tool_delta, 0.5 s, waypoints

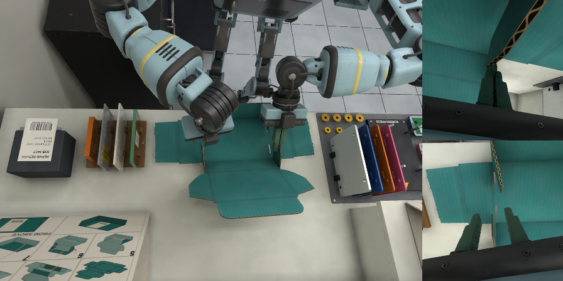R 43 641 230, -3 100 6, 97 2 25, 38. L 257 670 218, 4 73 -69, 100 1 7, 2. Base. Camera 724, 10 94 32, 99 -10 0

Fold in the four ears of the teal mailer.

R490500502498504517497 L500500500500499500498 B500500500
